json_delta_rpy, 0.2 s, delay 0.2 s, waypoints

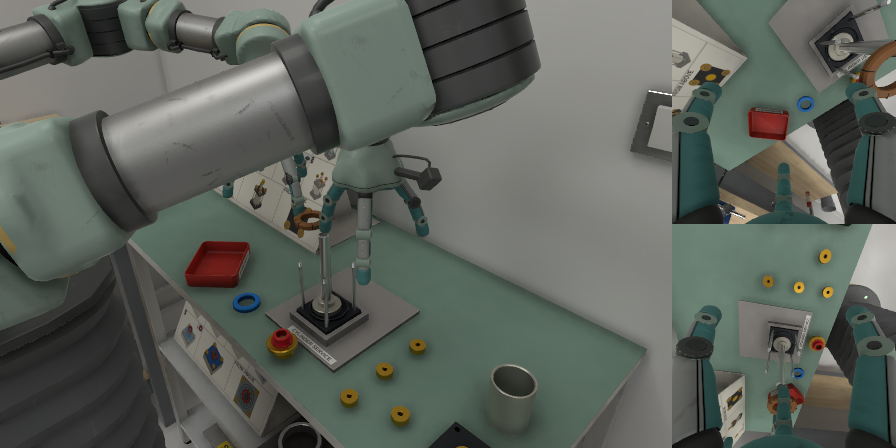R 516 -183 200, 0 -3 -100, -92 40 -2, 142, tips 0 -82 147, 71 41 147, -71 41 147. L 528 41 200, 1 3 -100, -22 -97 -3, 142, tips 0 81 146, 71 -41 146, -71 -41 147. Base. Camera 81 -571 566, 60 63 -50, 71 -70 -3

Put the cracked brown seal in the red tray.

{"right": {"position": {"x": -3.1, "y": 44.9, "z": -11.0}, "rotation": {"roll": 0.1, "pitch": 0.4, "yaw": 0.6}, "thumb": {"thumb_x": 0.0, "thumb_y": 0.6, "thumb_z": -0.1}, "index": {"index_x": 0.0, "index_y": -0.1, "index_z": 0.1}, "middle": {"middle_x": -11.0, "middle_y": 6.0, "middle_z": -6.0}}, "left": {"position": {"x": -11.6, "y": 38.0, "z": -10.6}, "rotation": {"roll": -0.3, "pitch": 0.4, "yaw": 1.3}, "thumb": {"thumb_x": 0.0, "thumb_y": 8.2, "thumb_z": -3.6}, "index": {"index_x": -0.1, "index_y": 0.0, "index_z": 0.1}, "middle": {"middle_x": 0.1, "middle_y": 0.0, "middle_z": 0.1}}, "base": {"forward": 0.0, "left": 0.7, "turn_left": 0.0}}
